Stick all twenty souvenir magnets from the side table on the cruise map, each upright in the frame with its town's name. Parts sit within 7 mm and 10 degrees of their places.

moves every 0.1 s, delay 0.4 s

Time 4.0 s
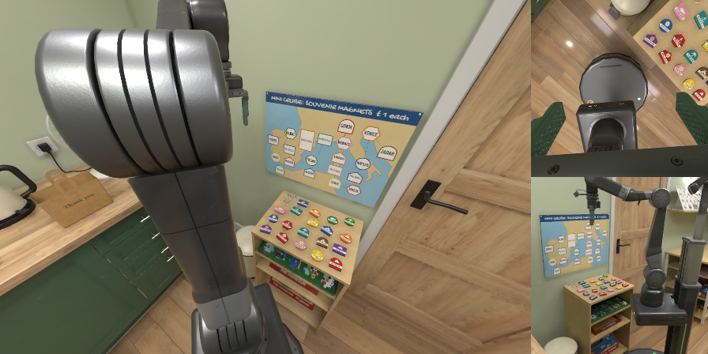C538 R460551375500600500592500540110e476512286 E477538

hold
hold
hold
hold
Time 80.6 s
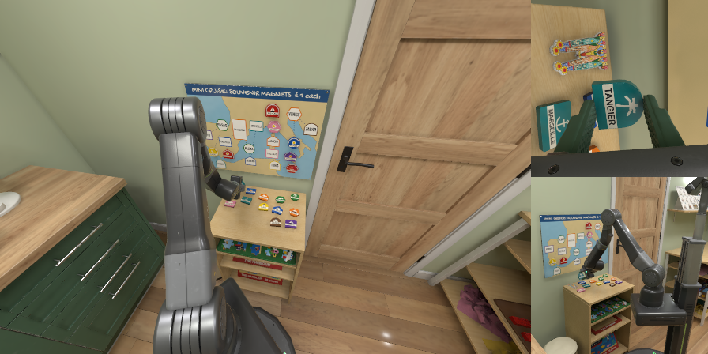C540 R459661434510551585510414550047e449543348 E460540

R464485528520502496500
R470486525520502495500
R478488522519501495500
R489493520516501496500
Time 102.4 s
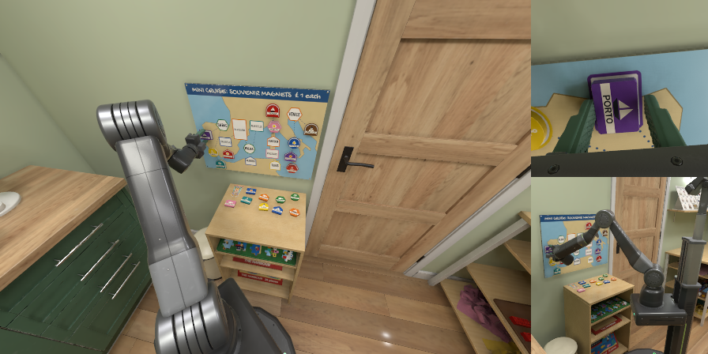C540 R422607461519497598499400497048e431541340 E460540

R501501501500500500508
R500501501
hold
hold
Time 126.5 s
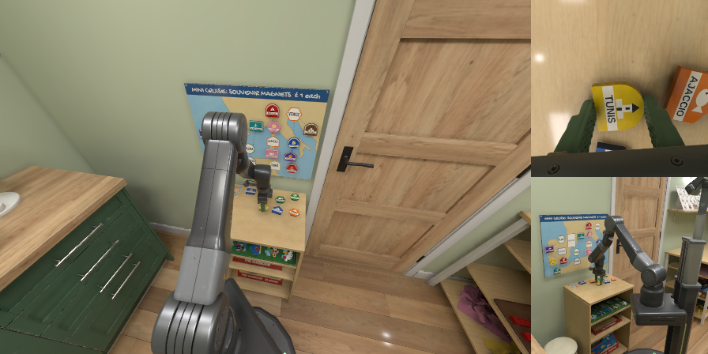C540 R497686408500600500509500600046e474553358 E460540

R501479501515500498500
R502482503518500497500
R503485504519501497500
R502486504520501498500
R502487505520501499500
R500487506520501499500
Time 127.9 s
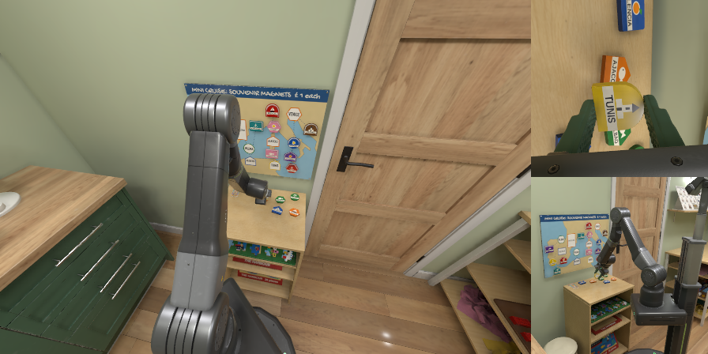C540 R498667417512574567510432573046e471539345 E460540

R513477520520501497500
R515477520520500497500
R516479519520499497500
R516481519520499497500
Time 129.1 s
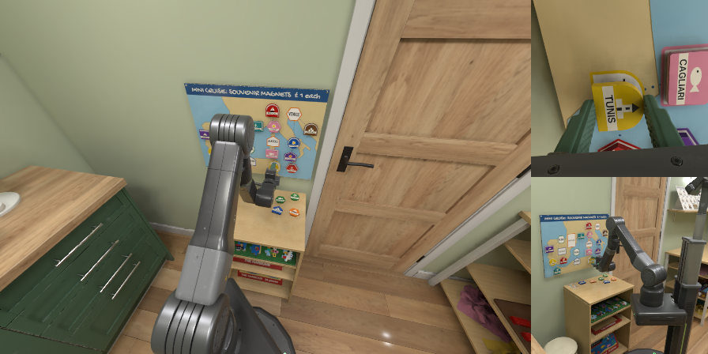C540 R512643443519497598499400497046e480558361 E460540

hold
hold
hold
R500499500497500501500
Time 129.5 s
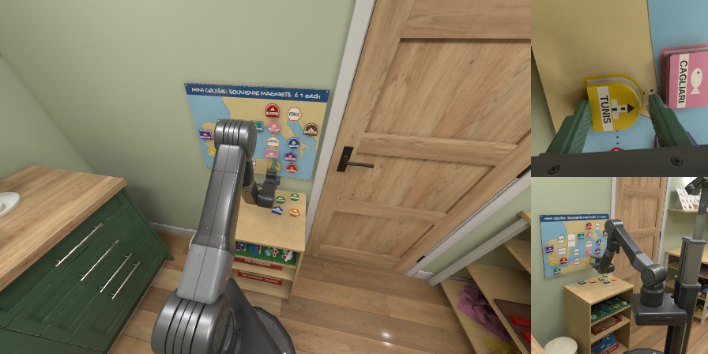C540 R512643444519495598499400495054e480560362 E460540

R500499501494500501500
R500498501495500501500
R501499501
R501500502499500500500
R501501502499500500508
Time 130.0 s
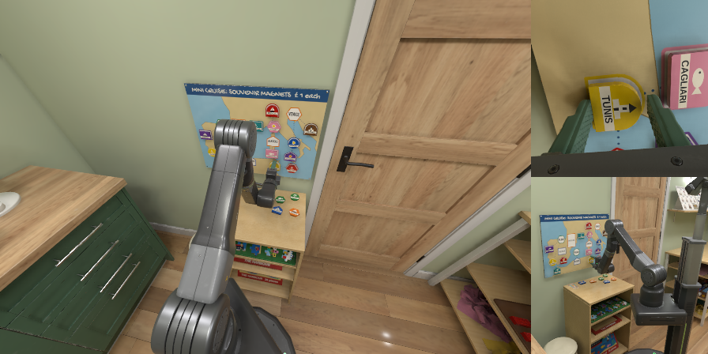C540 R512643444519499598500400499054e480558360 E460540

R500501501500500500500
hold
hold
hold
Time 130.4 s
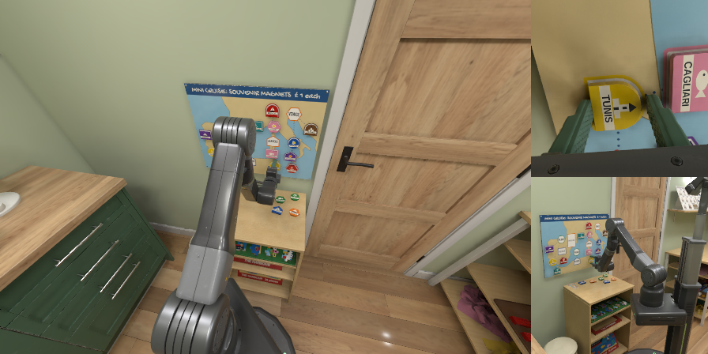C540 R513644446519502598500400502053e480557360 E460540

hold
hold
hold
R498499490496502502500
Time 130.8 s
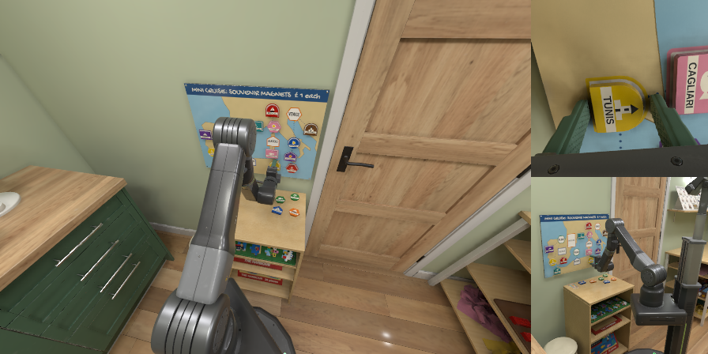C540 R513644446519502598500400502061e480557360 E460540

R496499482492503504500
R496501479488504505500
R499507480485505506497
R500510481483505508500
R500512482483505508500
R500513483483504508500
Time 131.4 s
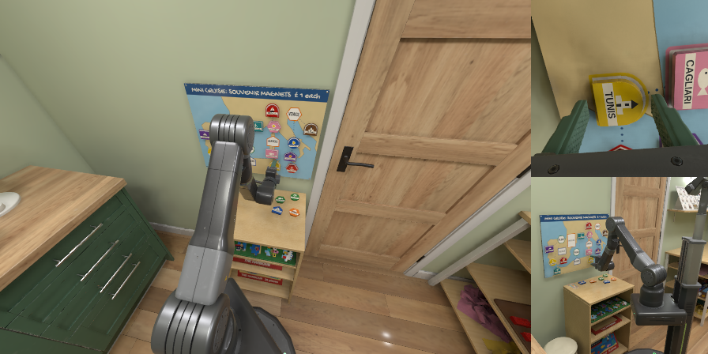C540 R512644441521510597504401510061e477551356 E460540

R501515484482503509500
R503515484482502509500
R504516484482501508500
R505516485482499507500
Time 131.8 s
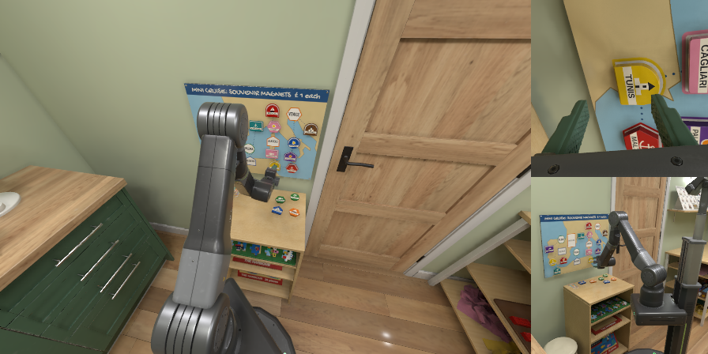C540 R512650433526539589518408535058e475542348 E460540

R505517485482498507500
R505517484481497506500
R505517483481498505500
R506517482481499504500
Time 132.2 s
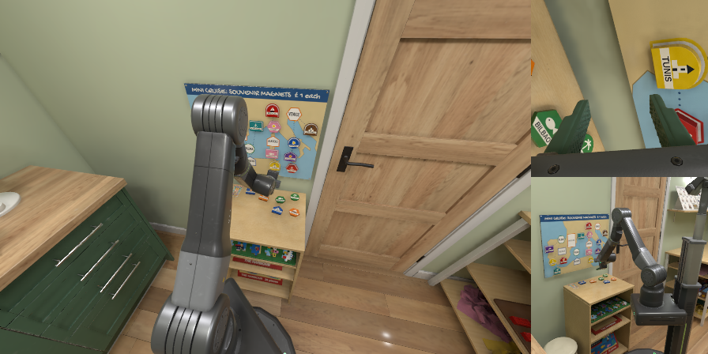C540 R513657427520563575529423557058e477539344 E460540

R505518481480500503500
R504517481480500503500
R502517480481501503500
R501517480481501504500
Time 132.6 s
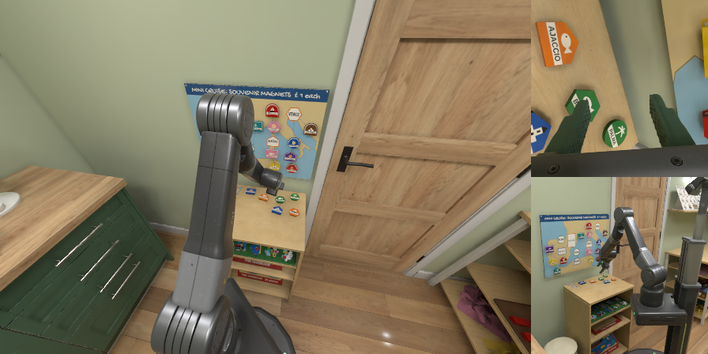C540 R516665420513583554532445577058e480539344 E460540

R499516480481501504500
R499514481483502505500
R498512482484502505500
R498510484487502505500
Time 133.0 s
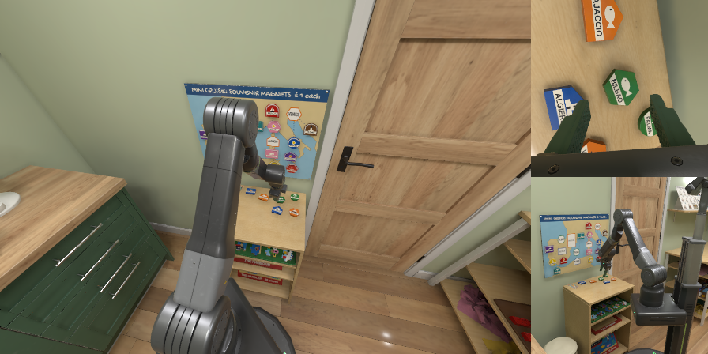C540 R517671413509594532534467588058e482543347 E460540

R498507488490502504500
R499503493
R499501497498500501500
hold
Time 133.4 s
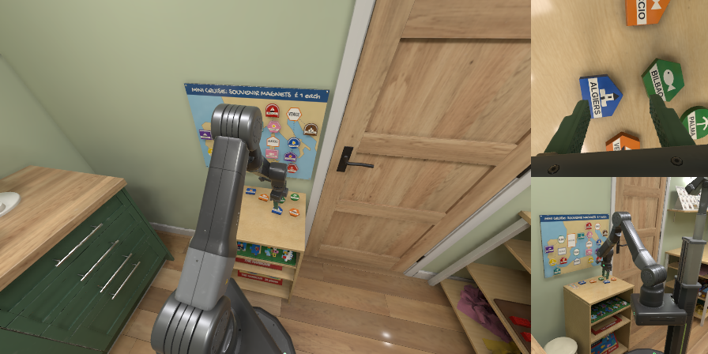C540 R516677405503600507538492592058e484548351 E460540

hold
hold
hold
hold
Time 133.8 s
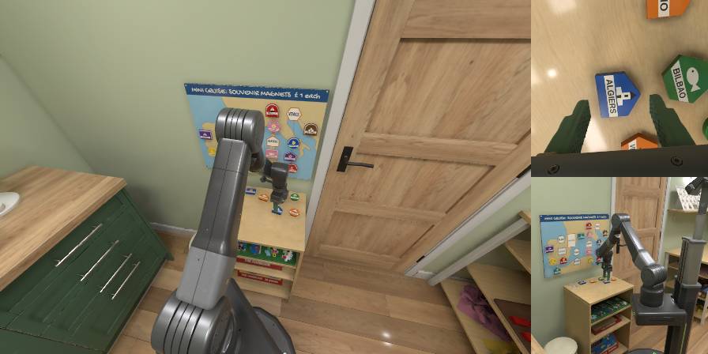C540 R516679403500600500539500592058e485549352 E460540

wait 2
R499507499
R499515499
R499516499
R500511500
R500506499
hold
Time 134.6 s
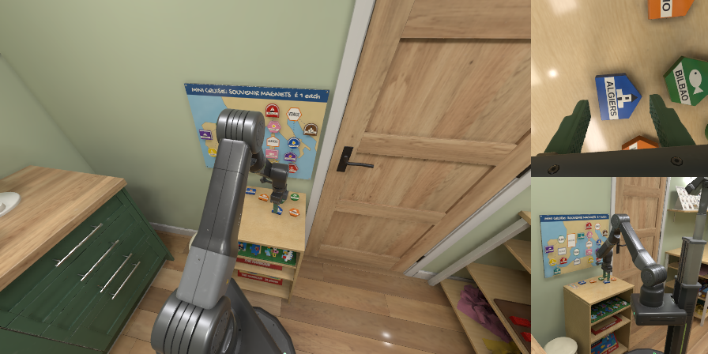C540 R516683403500600500539500592058e486551354 E460540

hold
R500499499500500499460
R500499499500500500460
R499499499500500500460
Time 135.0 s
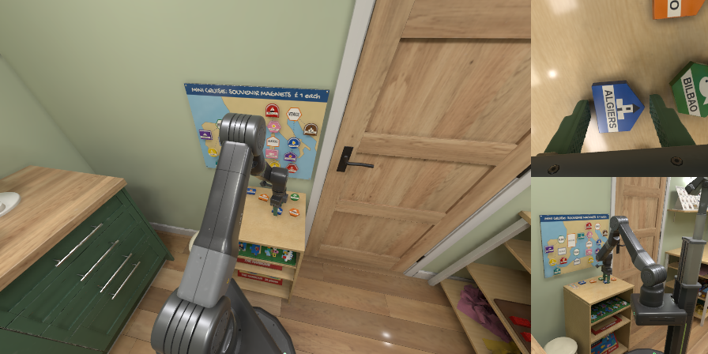C540 R516686403500600500539500592058e486553355 E460540

hold
R499499499501500500460
R500499499501500500490
R500499499500500500490
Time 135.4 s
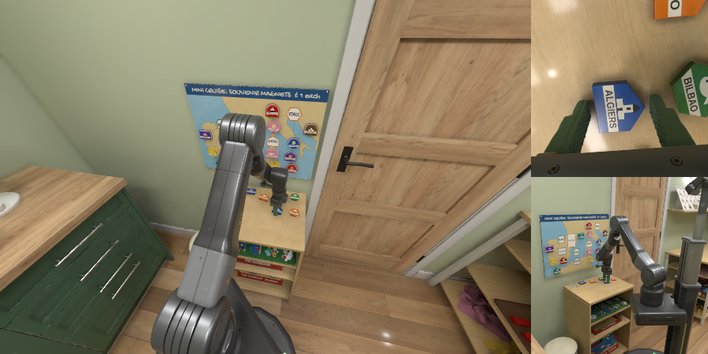C540 R516686403500600500539500592055e486553355 E460540

R500499499500500500490
hold
hold
hold
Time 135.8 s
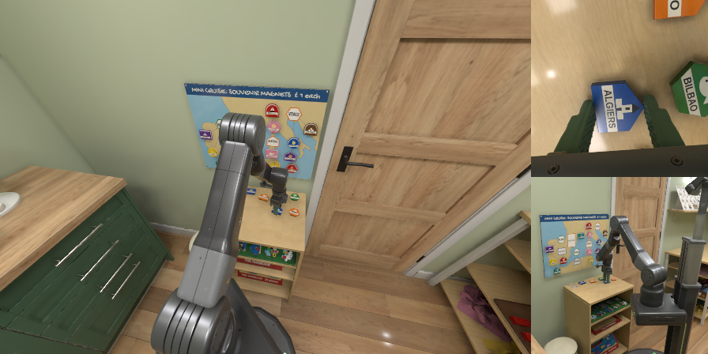C540 R516686403500600500539500592047e486553355 E460540

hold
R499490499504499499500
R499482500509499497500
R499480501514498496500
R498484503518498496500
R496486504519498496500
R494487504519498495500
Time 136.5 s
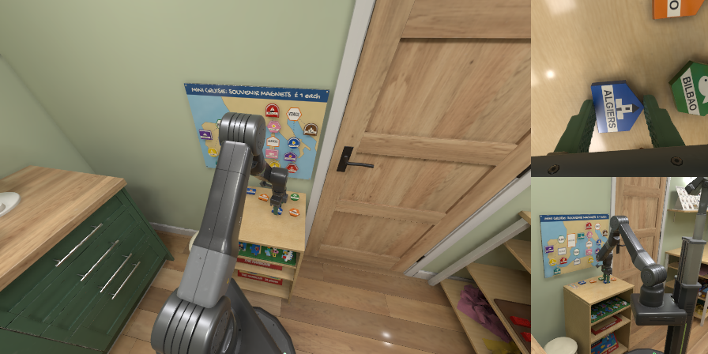C540 R516683403501600504539496592047e485549352 E460540

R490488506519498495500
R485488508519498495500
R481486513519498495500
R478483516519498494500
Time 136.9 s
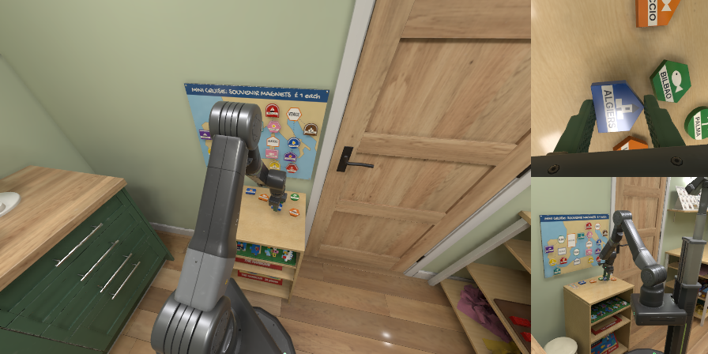C540 R515677404507595529535470589048e482542346 E460540

R475480520519498494500
R472477523519499494500
R471475526519499494500
R471473528519499494500
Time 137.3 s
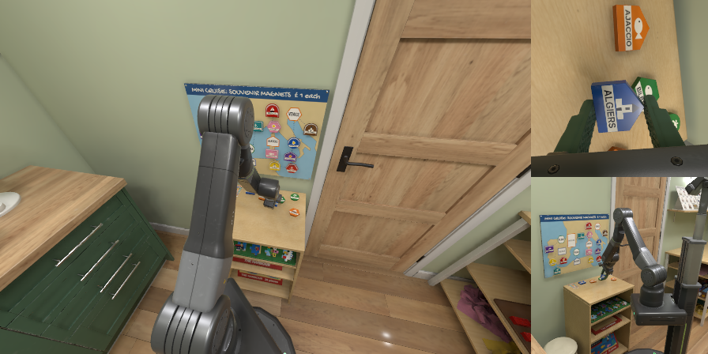C540 R508672409512583555529444578047e477539344 E460540

R472473529519498494500
R473472529519498494500
R475473529519498494500
R477474529519498494500
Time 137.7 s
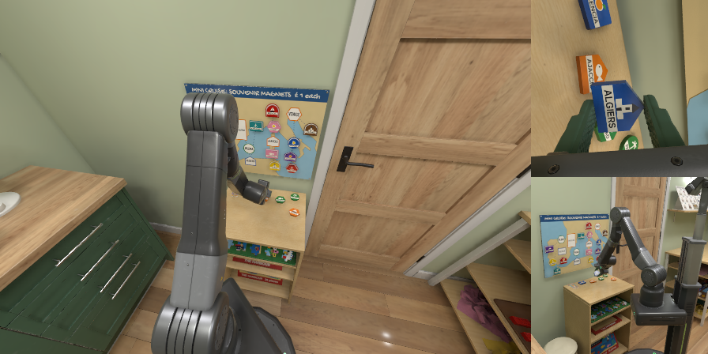C540 R497662419518563576522422559047e467539345 E460540

R479476528519498494500
R482477527519498494500
R486480525519498494500
R490484523518499494500
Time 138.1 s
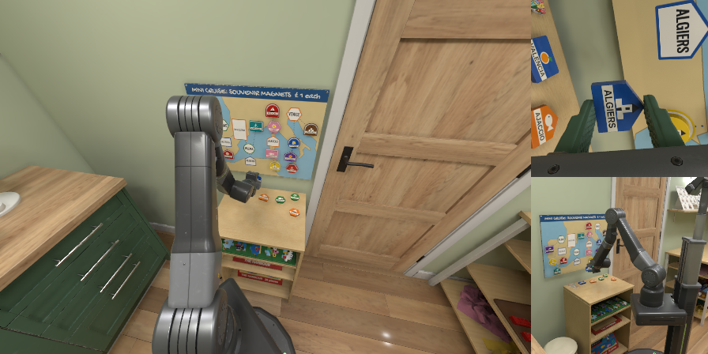C540 R486651432520538590513408536047e459542349 E460540

R496490520516499495500
R500496516512499496510
R502499508507499498507
hold
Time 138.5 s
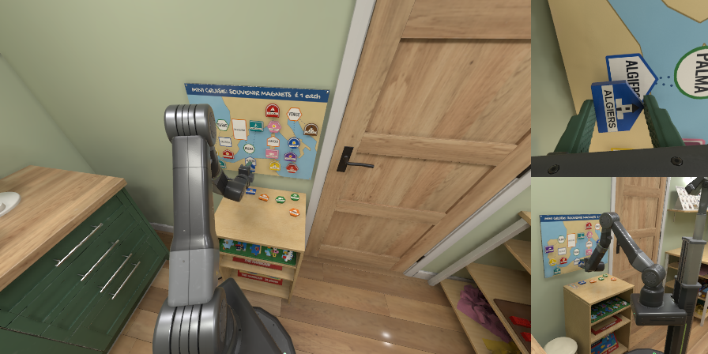C540 R478641445520507598503400507047e455550356 E460540

hold
hold
hold
hold
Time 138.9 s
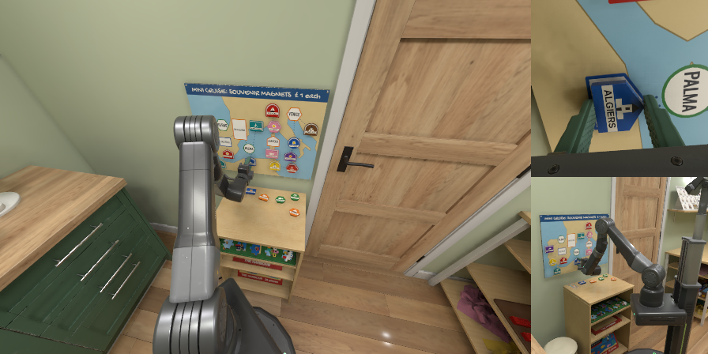C540 R478640450519495598499400495047e455556360 E460540

hold
hold
hold
R500498499
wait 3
R501499500497500500500
R501499502494500501500
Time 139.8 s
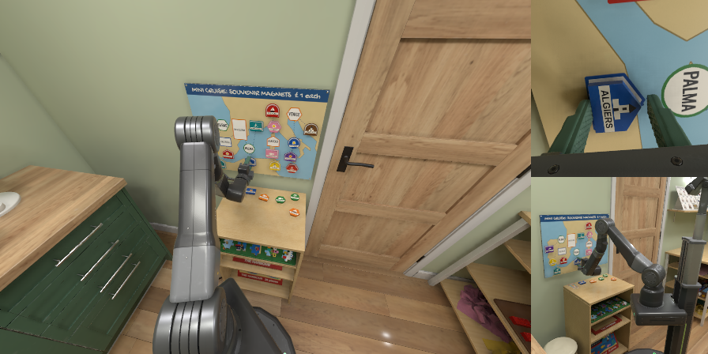C540 R479640450519495598499400495054e455556360 E460540

R501498502
R501499501498500501500
R501501502
R501501502500500500508
hold
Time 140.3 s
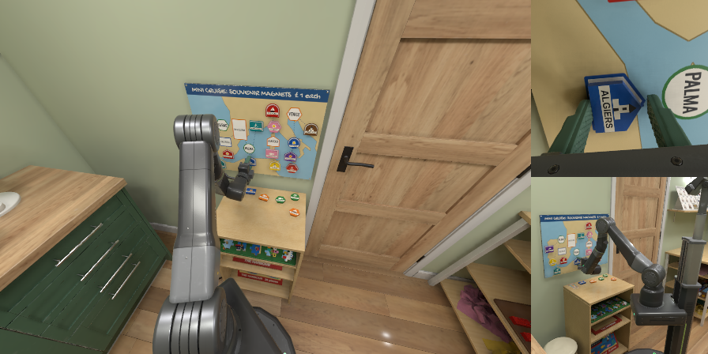C540 R479640451519500598500400500054e455554359 E460540

hold
hold
hold
hold
